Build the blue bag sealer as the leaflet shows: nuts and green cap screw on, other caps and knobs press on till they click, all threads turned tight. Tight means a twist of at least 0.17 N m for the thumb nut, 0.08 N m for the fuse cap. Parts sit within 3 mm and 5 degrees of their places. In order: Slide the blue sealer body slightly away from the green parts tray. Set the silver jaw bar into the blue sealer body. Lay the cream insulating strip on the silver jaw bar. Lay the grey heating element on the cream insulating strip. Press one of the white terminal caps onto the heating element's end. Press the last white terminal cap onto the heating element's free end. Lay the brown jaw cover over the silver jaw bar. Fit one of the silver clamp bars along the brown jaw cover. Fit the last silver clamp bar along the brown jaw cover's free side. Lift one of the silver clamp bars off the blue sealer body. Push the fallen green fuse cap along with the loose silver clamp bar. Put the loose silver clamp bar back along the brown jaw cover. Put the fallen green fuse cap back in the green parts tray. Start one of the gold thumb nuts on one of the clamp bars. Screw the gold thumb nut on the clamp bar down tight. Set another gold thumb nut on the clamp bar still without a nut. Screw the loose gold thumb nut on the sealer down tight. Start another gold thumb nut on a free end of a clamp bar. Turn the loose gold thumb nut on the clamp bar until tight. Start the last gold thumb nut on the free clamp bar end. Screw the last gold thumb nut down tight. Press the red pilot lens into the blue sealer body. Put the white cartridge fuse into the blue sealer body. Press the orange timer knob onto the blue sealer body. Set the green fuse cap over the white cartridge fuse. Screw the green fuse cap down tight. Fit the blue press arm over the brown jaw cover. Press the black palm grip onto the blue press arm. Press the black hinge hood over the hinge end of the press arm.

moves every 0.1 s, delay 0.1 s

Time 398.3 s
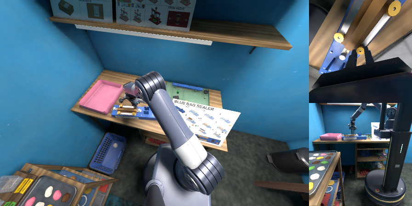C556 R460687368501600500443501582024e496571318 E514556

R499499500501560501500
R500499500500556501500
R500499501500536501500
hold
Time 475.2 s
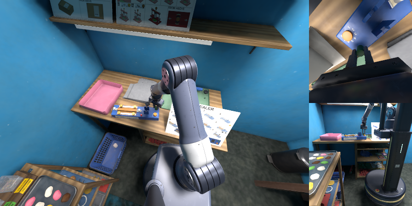C556 R505686363500600500430500571023e520556319 E514556

R500499499500559501500
R500499499500560500500
R501500500500557500500
R501500500501536501500
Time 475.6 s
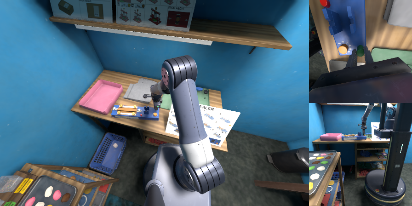C556 R504686362501600499506501600023e520556319 E514556

R501500500501514501500
hold
hold
R500499500500501500525
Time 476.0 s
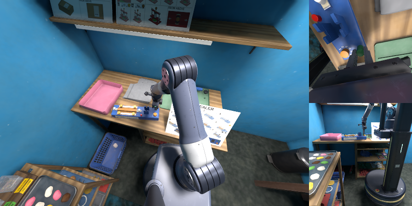C556 R505686363500600500518500598022e520556319 E514556

hold
hold
R501500499
hold
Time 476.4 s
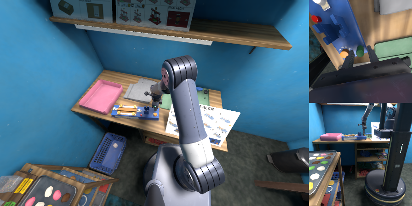C556 R504686363500600500518500598047e520556319 E514556

hold
R502492500500498500500
R504479501500493500500
R512476510499482500500
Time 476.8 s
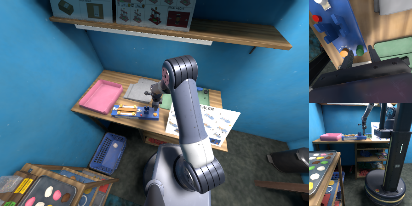C556 R505682363500600500514500599047e521554317 E514556

R524486524497468500500
R535497534496459499500
R539501537496455498500
R541501537496453497500
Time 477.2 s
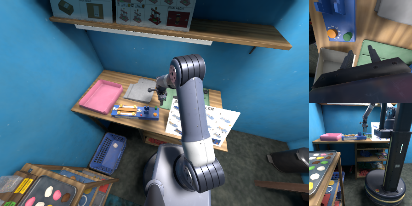C556 R518679376502600495459506591047e529558323 E514556

R543501536496453497500
R544500535497454496500
R545500534498454496500
R545500534499453495500
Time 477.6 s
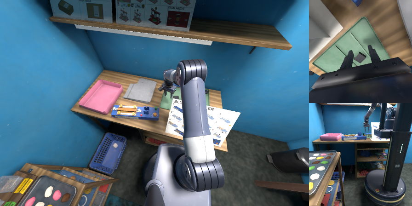C556 R536679392511599494411512543047e536567331 E514556

R546501533500453495500
R546500533500453495500
R546500534501453495500
R546500534502453495500
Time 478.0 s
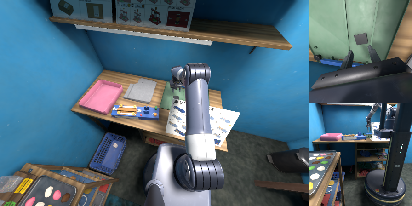C556 R556680407518598504405519476047e545574335 E514556

R545500534503453495500
R543500532503454496500
R540500531503457497500
R535501527504462497500
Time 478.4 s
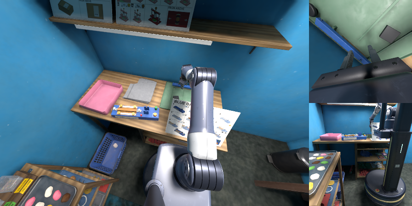C556 R575681421515597519441525423047e556581337 E514556

R528502522504468498500
R520504515503477499500
R512507509502486499500
R505507504501493499500
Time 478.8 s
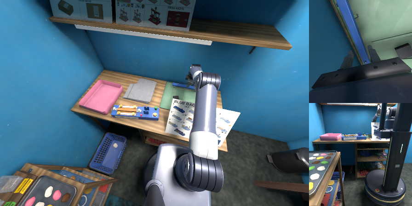C556 R584683429508596528472529408047e563589338 E514556

R502503501
R501499500500499500500
hold
hold
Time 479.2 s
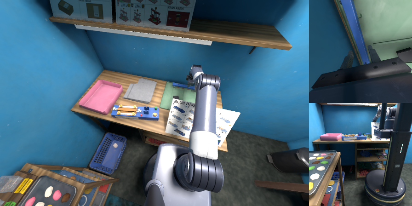C556 R584684429508596528475529408047e563590339 E514556

hold
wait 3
R501508501
R501517503500501500500
R502523505
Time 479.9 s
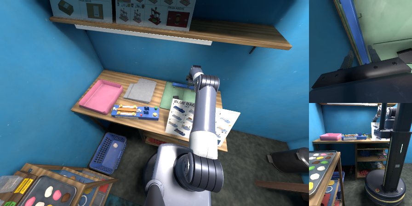C556 R585688430508596527475529408047e563594340 E514556

R502523506501500500500
R502522505
R502517504
R501512503
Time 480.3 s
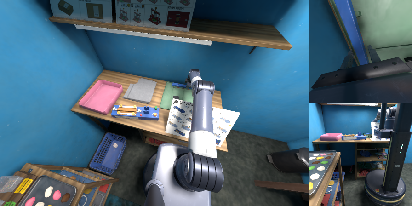C556 R585697433508596528475529408047e564605341 E514556

R501508502
R501504501
hold
R500499499
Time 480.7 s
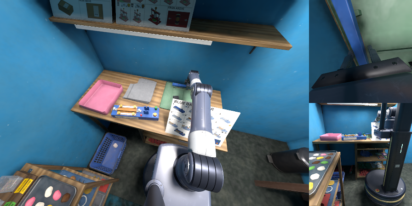C556 R586700433508596528475529408047e564609341 E514556

hold
R500499499500500500460
R500499499500500500460
R500499499500500500460
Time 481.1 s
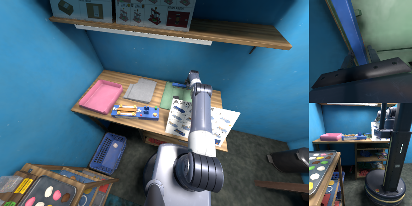C556 R586700433508596528475529408040e564609342 E514556

R500499499500500500464
hold
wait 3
R498485498
R493473495
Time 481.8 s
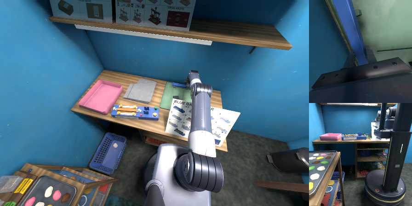C556 R585700433508596528474529408034e564607341 E514556

R476471487501499500500
R458481476500498500500
R448486471500498500500
R445488469500498500500
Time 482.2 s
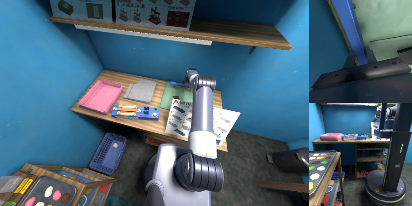C556 R573690427508596529476530407034e556586339 E514556

R445489468499498500500
R445489468499498501500
R445489469500498501500
R446489469500498500500
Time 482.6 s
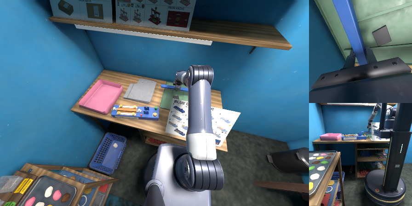C556 R549686413507596529479529407034e543571333 E514556

R446489469499497500500
R445489469
R445490468500498501500
R445489468500497501500
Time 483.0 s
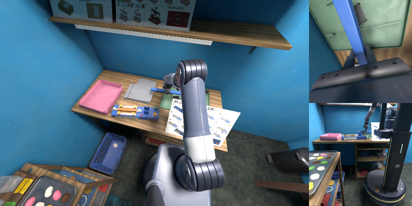C556 R525681401506596528482529406034e529562326 E514556

R445489469
R446489469500498500500
R445489468500498500500
R446488469500498501500
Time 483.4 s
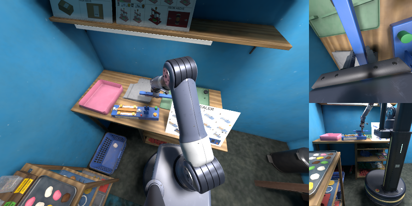C556 R501677387505596529485529406034e517556318 E514556

R446488469500497501500
R445488468
R445489468500498500500
R446489470500498500500
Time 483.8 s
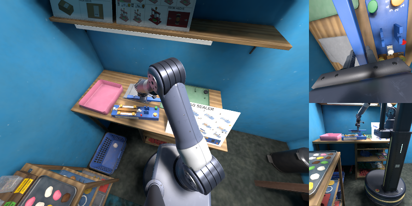C556 R477673374504596529488529405034e505554309 E514556

R451490472500498501500
R457492474500498501500
R465497479500498501500
R473504484
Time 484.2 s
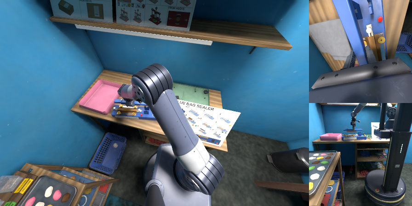C556 R457670363503596529491529405034e496554302 E514556

R485510491500499500500
R495512496
R500507499
hold
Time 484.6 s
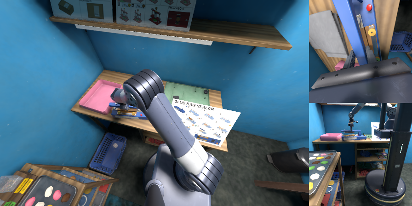C556 R451674360503596529492529405034e492557302 E514556

R501499499
hold
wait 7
R502501500
R503504501500500501500
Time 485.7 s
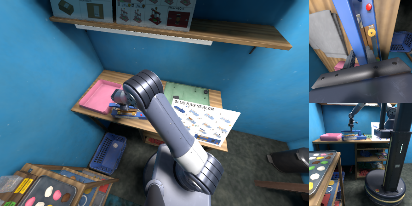C556 R451675360503596529492529405034e492558302 E514556

R502504501
R501503500
R501505499
R501507499
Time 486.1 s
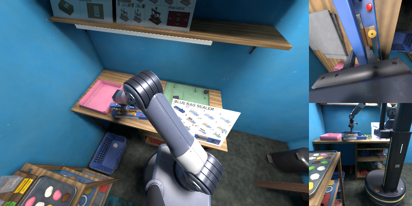C556 R451677361502596529492529405034e492559304 E514556

R501505499
hold
hold
hold
R500502499
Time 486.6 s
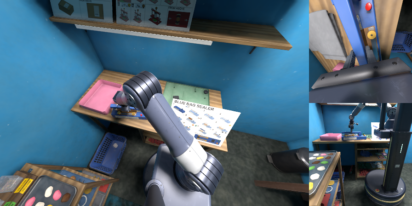C556 R451679361502596529492529405034e491560304 E514556

R500506500
R500507500
R500504500
R500501499
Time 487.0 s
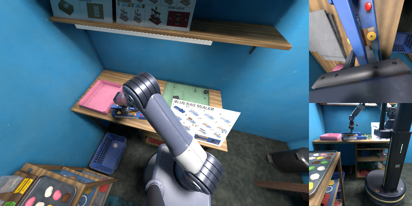C556 R451682361502596529492529405034e490562305 E514556

hold
R500499499
hold
R500500499500501501524
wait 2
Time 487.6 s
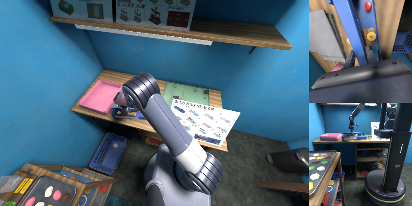C556 R451682361502596529492529405040e490562305 E514556

R501499499500500500500
hold
hold
R501497500
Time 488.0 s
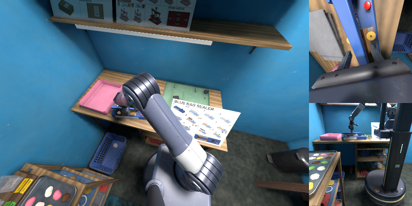C556 R451682361502596529492529405058e490562305 E514556

R501485499
R504472500500501500500
R515466505500505502500
R530470513499510503500
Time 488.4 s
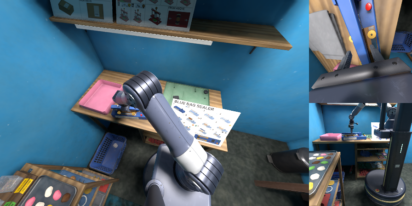C556 R452675361502596529490529405058e494556303 E514556

R546485521498514504500
R557499526498516504500
R563506528498517504500
R565507528498517504500
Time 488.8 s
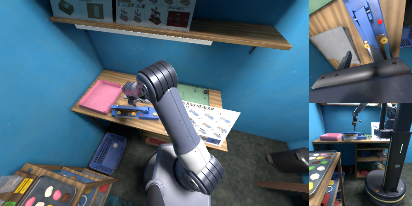C556 R473670370503597526468525409058e507552309 E514556

R563507528499516505500
R563507528499517505500
R563506528500517505500
R564506528500517504500
